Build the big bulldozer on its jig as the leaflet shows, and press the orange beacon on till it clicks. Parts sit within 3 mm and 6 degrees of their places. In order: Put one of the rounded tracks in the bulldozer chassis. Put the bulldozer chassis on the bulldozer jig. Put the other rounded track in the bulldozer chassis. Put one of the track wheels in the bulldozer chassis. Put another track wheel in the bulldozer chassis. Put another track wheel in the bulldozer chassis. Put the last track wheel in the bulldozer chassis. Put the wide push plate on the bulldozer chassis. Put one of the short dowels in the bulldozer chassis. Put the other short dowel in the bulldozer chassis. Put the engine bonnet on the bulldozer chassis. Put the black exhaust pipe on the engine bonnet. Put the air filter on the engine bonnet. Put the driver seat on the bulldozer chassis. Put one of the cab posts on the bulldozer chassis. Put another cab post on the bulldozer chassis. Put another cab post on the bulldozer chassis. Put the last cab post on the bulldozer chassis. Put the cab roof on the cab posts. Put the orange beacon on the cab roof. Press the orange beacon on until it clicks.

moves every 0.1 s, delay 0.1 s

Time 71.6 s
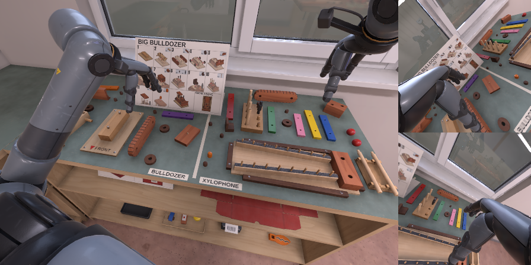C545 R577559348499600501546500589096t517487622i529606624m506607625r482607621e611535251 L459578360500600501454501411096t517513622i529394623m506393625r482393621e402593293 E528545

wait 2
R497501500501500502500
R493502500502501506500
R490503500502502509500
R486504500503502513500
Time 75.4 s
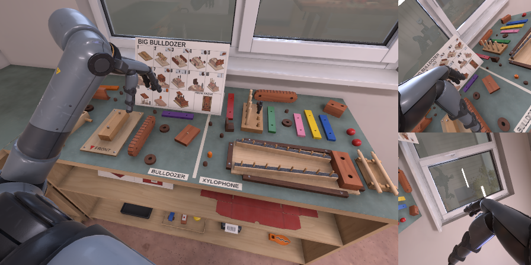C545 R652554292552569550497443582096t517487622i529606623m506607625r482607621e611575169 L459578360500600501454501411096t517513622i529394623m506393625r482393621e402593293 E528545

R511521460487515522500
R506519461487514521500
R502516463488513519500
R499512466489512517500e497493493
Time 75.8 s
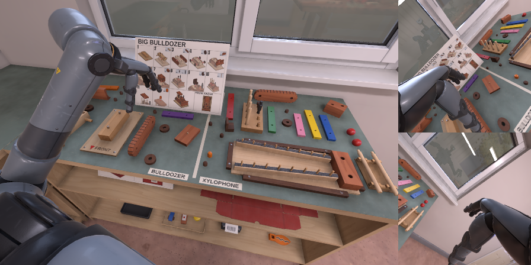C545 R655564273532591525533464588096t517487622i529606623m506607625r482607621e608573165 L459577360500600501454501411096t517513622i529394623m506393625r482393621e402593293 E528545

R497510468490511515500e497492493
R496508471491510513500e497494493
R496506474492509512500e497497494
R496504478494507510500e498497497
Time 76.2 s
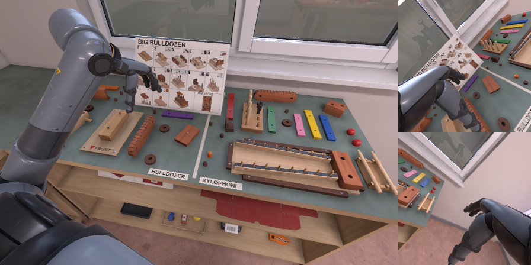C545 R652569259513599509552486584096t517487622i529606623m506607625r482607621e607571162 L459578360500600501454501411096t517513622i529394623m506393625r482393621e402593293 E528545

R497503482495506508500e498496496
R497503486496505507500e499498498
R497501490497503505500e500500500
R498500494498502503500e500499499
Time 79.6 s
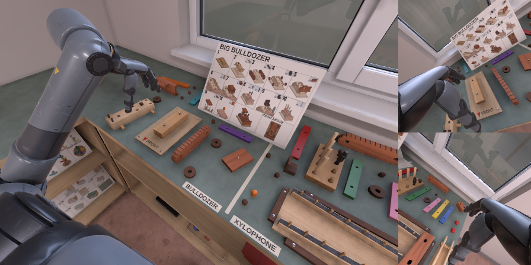C545 R650570251500600500561500579096t517487622i529606623m506607625r482607621e608570164 L458577360500600501454501411096t517513622i529394623m506393625r482393621e400593290 E528545

B500500577
B500500574
B500500569
B500500563
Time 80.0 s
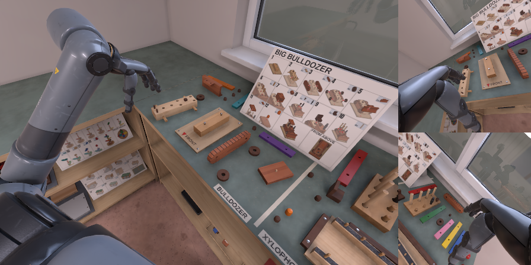C545 R650570251500600500561500579096t517487622i529606623m506607625r482607621e608570163 L458577360500600501454501411096t517513622i529394623m506393625r482393621e400593290 E528545

R500500499 B500500557
L501500500 B500500550
R500500499 B500500543
B500500534
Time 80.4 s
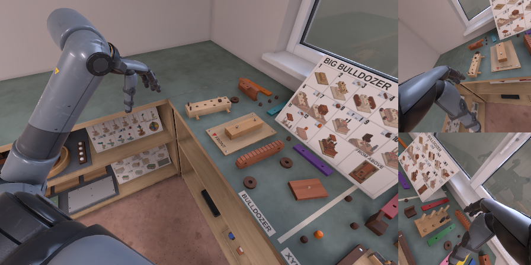C545 R650570251500600500561500579096t517487622i529606623m506607625r482607621e607570162 L458578360500600501454501411096t517513622i529394623m506393625r482393621e401593291 E528545

R500500499 B500500526
B500500517
R501500498 L502500500 B500500508
hold
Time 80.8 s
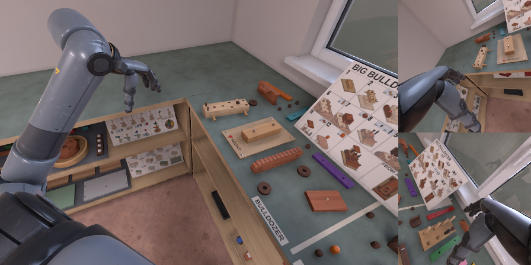C545 R650570251500600500561500579096t517487622i529606623m506607625r482607621e606570160 L458578360500600501454501411096t517513622i529394623m506393625r482393621e402593293 E528545

hold
R500500500
hold
hold
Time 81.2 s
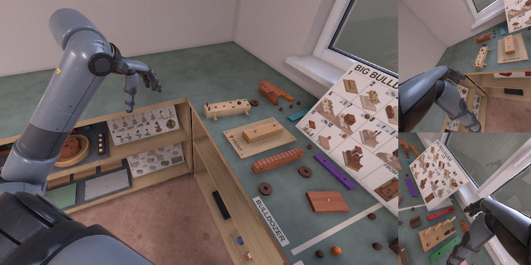C545 R650570250500600500561500579096t517487622i529606623m506607625r482607621e606570160 L459578360500600501454501411096t517513622i529394623m506393625r482393621e402593293 E528545

E497500
E481499
E453498
E420496
E390495
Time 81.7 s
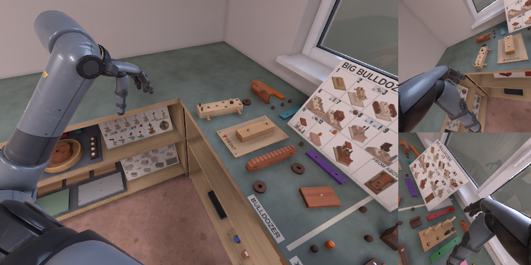C545 R646571267500600500552500586096t517487622i529606623m506607625r482607621e613570173 L444578354500600501464501407096t517513622i529394623m506393625r482393621e395593281 E521545

E368494
E355493
E352493
E361494
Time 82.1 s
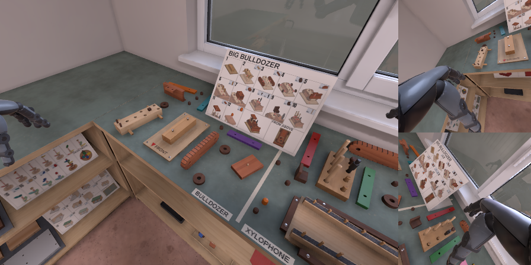C544 R601571340500600500497500600096t517487622i529606623m506607625r482607621e624571242 L384578303499600501520501402096t517513622i529394623m506393625r482393621e382593216 E488543

E380495
E408496
E443497
hold
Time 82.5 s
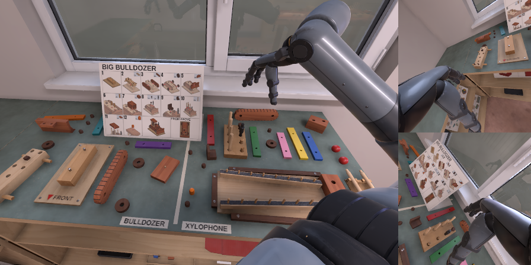C542 R533572375500600500449500586096t517487622i529606623m506607625r482607621e601572301 L361579237499600500565501424096t517513622i529394623m506393625r482393621e402594160 E459542

hold
hold
hold
hold
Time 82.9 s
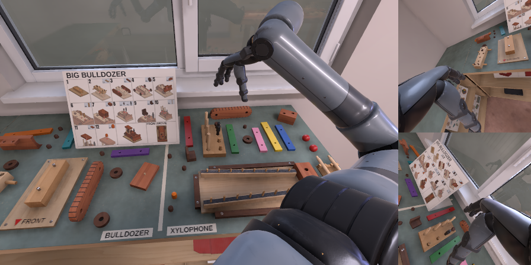C542 R524572377500600500444500583096t517487622i529606623m506607625r482607621e596572307 L361579229499600500570501429096t517513622i529394623m506393625r482393621e407594154 E456542

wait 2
Rm500496500
Rm500476498r501484502
Rm500449481r504457493
Ri500499500m500444457r505438466
Rm500463456r503450448
Rm500486472r501476454
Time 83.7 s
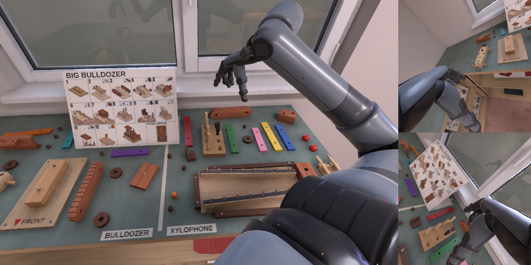C542 R524572377500600500444500583074t517487622i529605624m506550596r487552603e596572307 L361579229499600500570501429096t517513622i529394623m506393625r482393621e407594154 E456542

Rm500497491
Rm500499495
Rt500501500i500496501r500500497
R502502502499501501500t500507502i499488502r500500499
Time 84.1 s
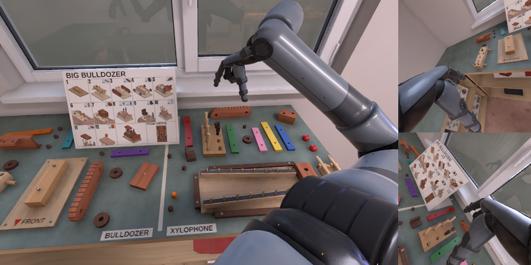C542 R524572377500600500444500583071t517487622i529605624m506544577r487540568e596572307 L361579229499600500570501429096t517513622i529394623m506393625r482393621e407594154 E456542

R506505504498503502500t500512502i498484501
R510509508497506504500t500514501i499486500
R514513512496509506500i499489500
R518517515495511508500t500506500i499489500
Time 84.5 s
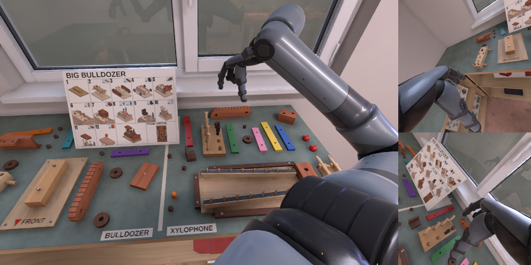C542 R527575379495600496449501586051t517498624i527588625m506544575r487540567e596575305 L361579229499600500570501429096t517513622i529394623m506393625r482393621e407594154 E456542

R522520518495513509500i499487500
R524522519495514510500t500502498i499488500
R524522519495514510500t500508499i500493500
R524522518496514510500t500511500i500495500
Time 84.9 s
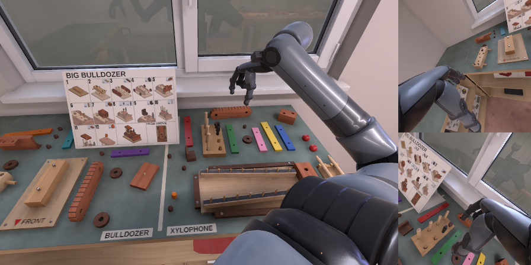C542 R536584387479597491467502594038t517504624i526574625m506544575r487540567e596581301 L361579229499600500570501429096t517513622i529394623m506393625r482393621e407594154 E456542

R523522518497514511500t500511500i500497500
R523522518497514511500t500511500e499513490
R524522518498514511500t500510500
R524522518499515511500t500504500i499493499m500500499r500500499
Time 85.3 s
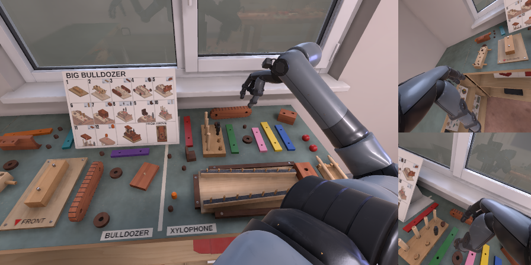C542 R545593395462592492487504599023t517517624i526570625m506544575r487540567e595588297 L361579229499600500570501429096t517513622i529394623m506393625r482393621e407594154 E456542

R523522518499515512500t500499500i500499500r500500499
R523522517500514512500t500502500i500501500r500501500
R523522517500514511500r500500501
R524523517501514511500m500500501
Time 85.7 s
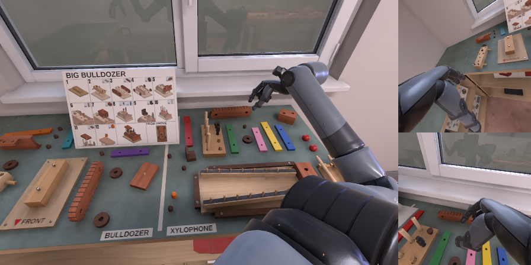C542 R555603403444583500508505600020t517520624i525569625m506544574r487540566e592595294 L361579229499600500570501429096t517513622i529394623m506393625r482393621e407594154 E456542

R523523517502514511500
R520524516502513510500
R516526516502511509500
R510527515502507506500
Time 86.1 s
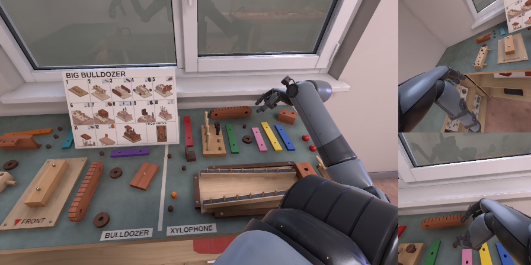C542 R564613411433573514527506596018t517522624i526570625m506544575r487540567e587601293 L361579229499600500570501429096t517513622i529394623m506393625r482393621e407594154 E456542

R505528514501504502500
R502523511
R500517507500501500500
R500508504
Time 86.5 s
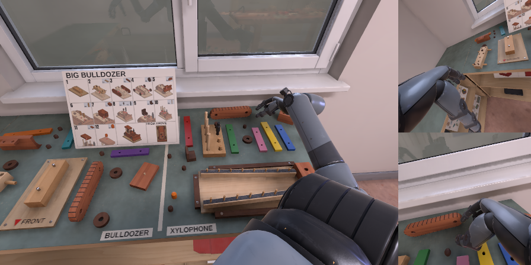C542 R566624417431570518532507595018t517522624i526570625m506544575r487540567e584604296 L361579229499600500570501429096t517513622i529394623m506393625r482393621e407594154 E456542

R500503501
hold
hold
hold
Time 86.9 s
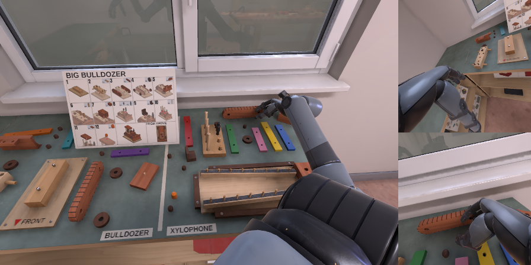C542 R566625418431570519532507594018t517522624i526570625m506544575r487540567e583604296 L361579229499600500570501429096t517513622i529394623m506393625r482393621e407594154 E456542

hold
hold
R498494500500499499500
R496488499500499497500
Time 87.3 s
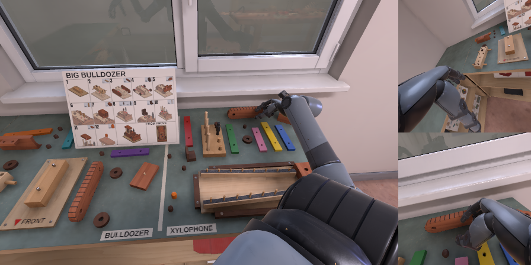C542 R566625418431570518532507595018t517522624i526570625m506544575r487540567e584603296 L361579229499600500570501429096t517513622i529394623m506393625r482393621e407594154 E456542

R491484498500497493500
R486483498501496489500
R482484498501495486500
R480489497501493484500
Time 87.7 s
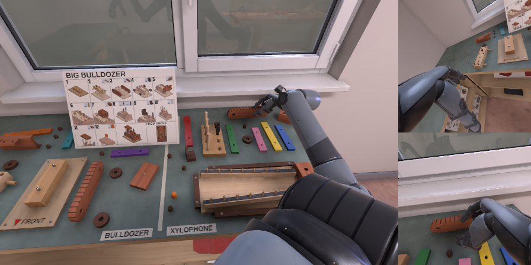C542 R561619417440578516528502596018t517522624i526570625m506544575r487540567e586601297 L361579229499600500570501429096t517513622i529394623m506393625r482393621e407594154 E456542

R479492497502493483500e507489504
R478495496503493483500
R477497496504493483500
R477498496504493484500
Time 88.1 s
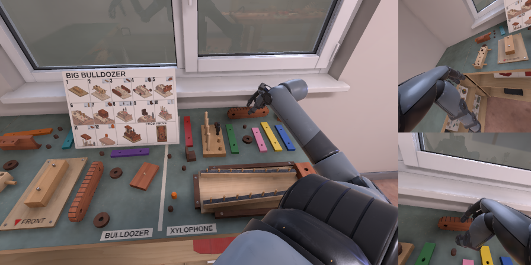C542 R553616415461591514517492598018t517522624i526570625m506544575r487540567e588597299 L361579229499600500570501429096t517513622i529394623m506393625r482393621e407594154 E456542

R478499496504493484500
R478500496505493484500
R478501495506493484500
R478502495506493484500
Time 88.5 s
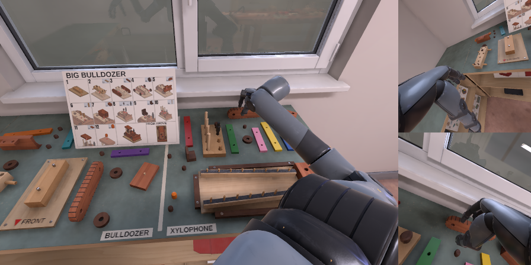C542 R544616414483597518504482598018t517522624i526570625m506544575r487540567e588595300 L361579229499600500570501429096t517513622i529394623m506393625r482393621e407594154 E456542

R478505495507493485500
R479507495507494486500
R481510495507494487500
R484512496506495489500
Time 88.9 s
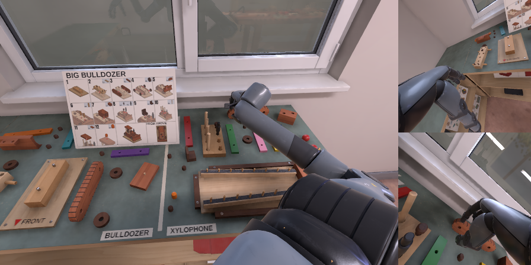C542 R536618412504596528489473596018t517522624i526570625m506544575r487540567e587596301 L361579229499600500570501429096t517513622i529394623m506393625r482393621e407594154 E456542

R490512497504497493500
R495511499502498497500e500501499
R498507500501499499500
hold
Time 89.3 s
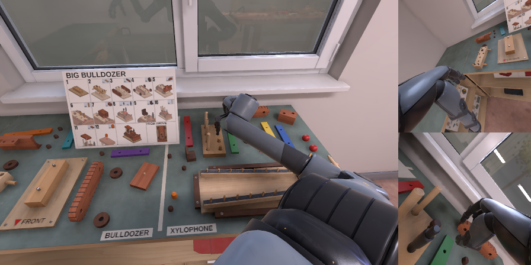C542 R532623411511594533482469593018t517522624i526570625m506544575r487540567e587596301 L361579229499600500570501429096t517513622i529394623m506393625r482393621e407594154 E456542

hold
hold
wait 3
R500503505
R500506511499502500500
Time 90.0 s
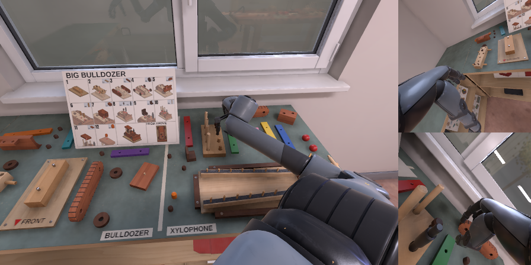C542 R532623411511594533482469593018t517522624i526570625m506544575r487540567e586597302 L361579229499600500570501429096t517513622i529394623m506393625r482393621e407594154 E456542

R500509517498503501500
R500511520498503501500
R500510520
R499509517500501501500
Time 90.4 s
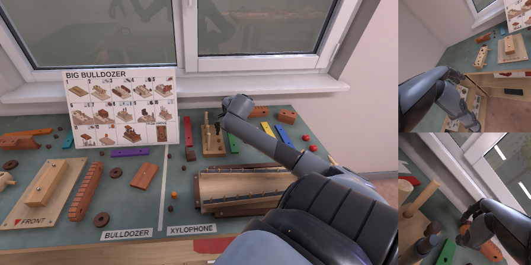C542 R532628419512595530486471595018t517522624i526570625m506544575r487540567e581598307 L361579229499600500570501429096t517513622i529394623m506393625r482393621e407594154 E456542

R499508515
R500507514501501500500
R504505511502503500500
R507503506502505500500
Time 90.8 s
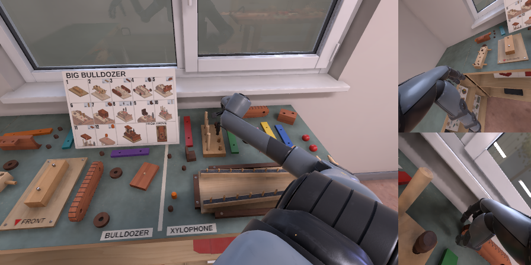C542 R532631426512594531488471595018t517522624i526570625m506544575r487540567e577599311 L361579229499600500570501429096t517513622i529394623m506393625r482393621e407594154 E456542

R508502503502506499500
R509501503502507499500
R508501503502506499500
R507501502502505499500
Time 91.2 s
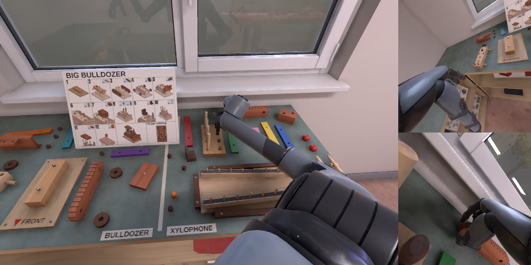C542 R536632427516593532496468595018t517522624i526570625m506544575r487540567e575601311 L361579229499600500570501429096t517513622i529394623m506393625r482393621e407594154 E456542

R504502501
Rm500499500
R501501500
hold
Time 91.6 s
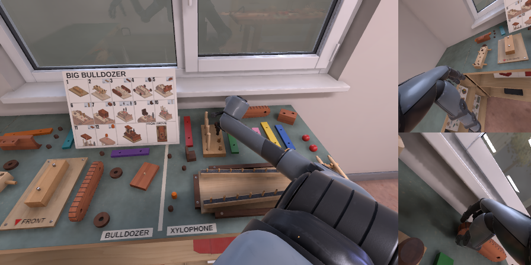C542 R537632428517593533499467594018t517522624i526570625m506544574r487540567e574601311 L361579229499600500570501429096t517513622i529394623m506393625r482393621e407594154 E456542

hold
hold
R502499500m500500501
R503497501
R505497501
